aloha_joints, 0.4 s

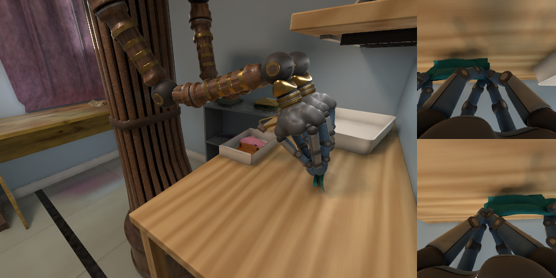R joints -59 21 48 94 -19 -80 -37, 738 -18 892, 46 2 -89, 62 70 35, 4, tips 0 -10 184, 9 0 183, -3 13 182, -9 1 183. L joints -37 12 29 101 -11 -84 -40, 729 142 893, 46 3 -88, -63 71 -30, 1, tips 0 10 181, 15 0 179, 0 -11 181, -9 0 183. Torso joints 482. Base. Camera 825 -540 1178, -62 68 -40, 75 66 -4
[-0.647, 0.218, 0.513, 1.759, -0.196, -1.465, -0.696, 0.00, 0.000, 0.010, 0.181, 0.015, 0.000, 0.179, 0.000, -0.011, 0.181, -0.009, 0.000, 0.183, -1.032, 0.375, 0.833, 1.640, -0.333, -1.400, -0.642, 0.02, 0.000, -0.010, 0.184, 0.009, 0.000, 0.183, -0.003, 0.013, 0.182, -0.009, 0.001, 0.183, 0.482, 0.000, 0.000, 0.000]

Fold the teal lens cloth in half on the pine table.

[-0.647, 0.218, 0.513, 1.760, -0.196, -1.466, -0.697, 0.00, 0.000, -0.008, 0.171, -0.004, 0.000, 0.168, 0.000, 0.012, 0.167, 0.018, 0.000, 0.168, -1.032, 0.374, 0.833, 1.641, -0.333, -1.401, -0.642, 0.00, 0.000, 0.013, 0.172, -0.018, 0.000, 0.169, 0.000, -0.013, 0.166, 0.019, 0.000, 0.168, 0.482, 0.000, 0.000, 0.000]
